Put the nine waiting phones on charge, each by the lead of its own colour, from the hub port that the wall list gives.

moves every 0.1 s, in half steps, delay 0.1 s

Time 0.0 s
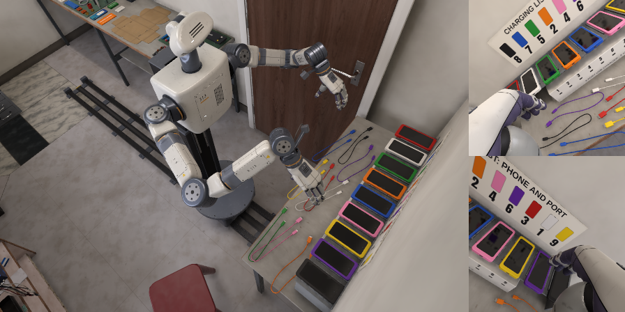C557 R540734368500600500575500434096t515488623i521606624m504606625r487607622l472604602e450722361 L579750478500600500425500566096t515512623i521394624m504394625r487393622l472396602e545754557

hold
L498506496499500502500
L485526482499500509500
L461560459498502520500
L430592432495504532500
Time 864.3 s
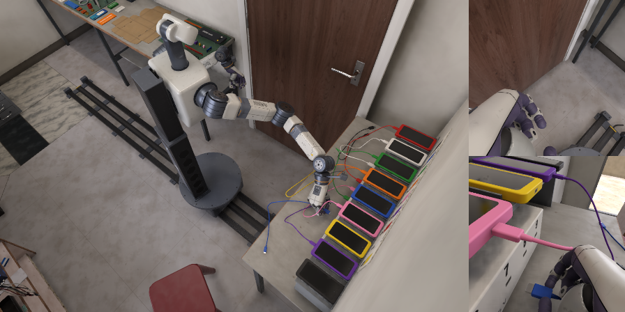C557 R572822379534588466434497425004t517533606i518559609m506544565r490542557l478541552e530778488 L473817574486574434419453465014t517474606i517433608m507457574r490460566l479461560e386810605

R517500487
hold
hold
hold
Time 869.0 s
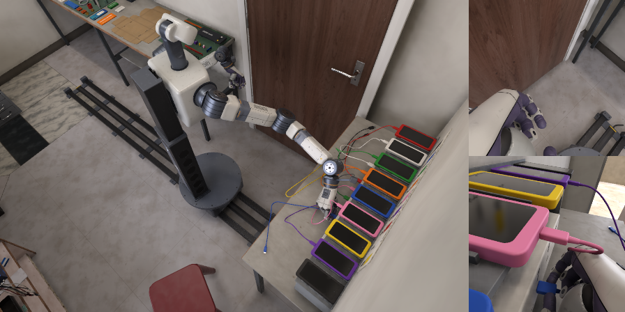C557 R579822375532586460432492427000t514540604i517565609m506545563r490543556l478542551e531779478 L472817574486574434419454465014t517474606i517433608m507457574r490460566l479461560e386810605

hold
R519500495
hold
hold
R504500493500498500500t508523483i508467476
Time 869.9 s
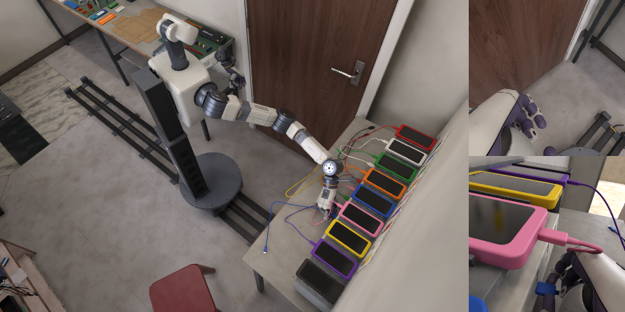C557 R579822374533586460432493427002t515537604i518562609m506544566r490542558l478541552e531779479 L473817574486574434419453465014t517474606i517433608m507457574r490460566l479461560e386810605

R499498497t502489503i499507500m500500505r500499505
R494498506t501493501
R489496515t501494500i500501500r500500501l500500501
R480492523i500499500e499496534
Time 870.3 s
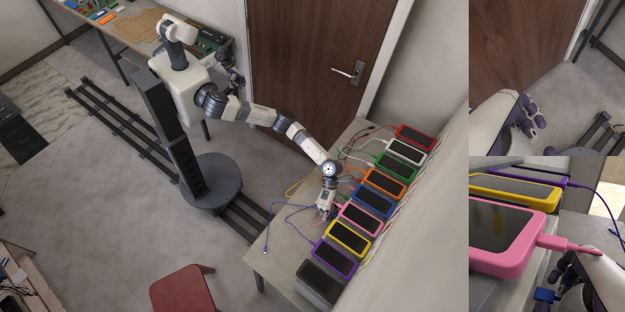C557 R578822373532586460432492427014t518527607i517568608m506543574r490540565l479539559e531779479 L473817574486574434419453465014t517474606i517433608m507457574r490460566l479461560e386810605

R475490527e498494540
R484494521
R493498508t499502500
Rt499503500
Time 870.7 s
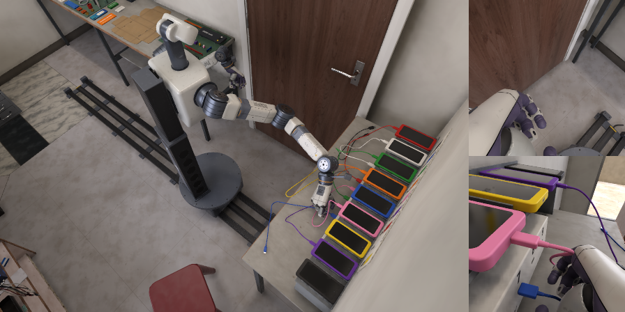C557 R574820378533586460432492427018t518523607i517568608m506543574r490540566l479539559e530779485 L472817574486574434419453465014t517474606i517433608m507457574r490460566l479461560e386810605

Rt499503500
R498498503
R483492522t500504498i501495498m500500499r500500499l500500499
R464486542t500502500i500499500m499500500r500500501l500500501
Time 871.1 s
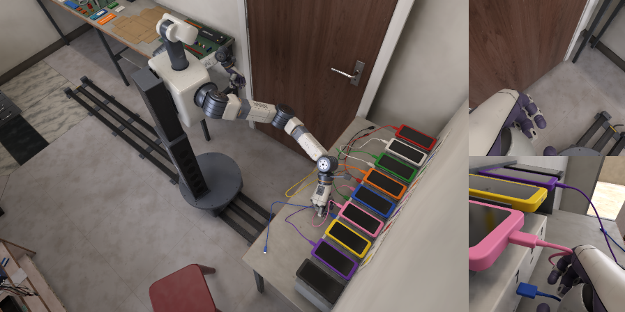C557 R573820378532586460432492427015t517526607i517567608m506543574r490540566l479539559e530779486 L473817574486574434419453465014t517474606i517433608m507457574r490460566l479461560e386810605

R449476561t501506498i501494498m500500499r500500499l500500499
R443462567500502500500t500500501i499502501m500500501r500500501l500500501e482484584
R448438558500506500500i500502501e490466573
R457418540502510501500m500500501
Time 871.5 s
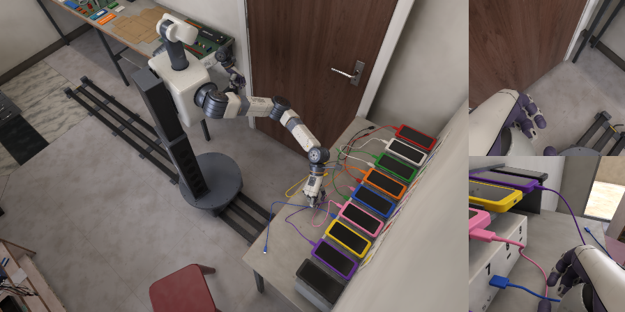C557 R564815389533586460432492427008t518530605i518563606m506543574r490540565l479539559e526778500 L473817574486574434419453465014t517474606i517433608m507457574r490460566l479461560e386810605

R457410519504516500500
R449414501504520500500t500499500
R434440474504528500500
R424468452507534500500
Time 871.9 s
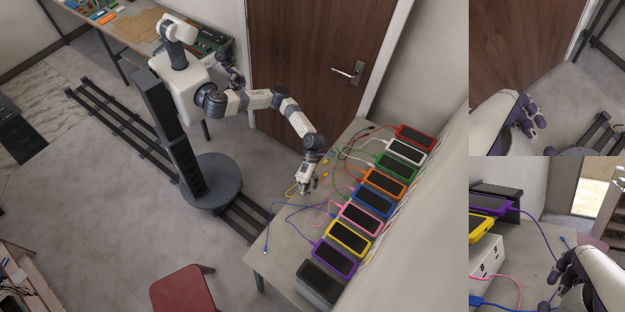C557 R554798394529587459425494434012t517528607i518566608m506543575r490540566l478539560e528768507 L473817574486574434419453465014t517474606i517433608m507457574r490460566l479461560e386809605

R421490436507536500500e533482434
R422500430507536500500e532486424
R423504428507536500500e527490416
R421504429507536500500e522492409
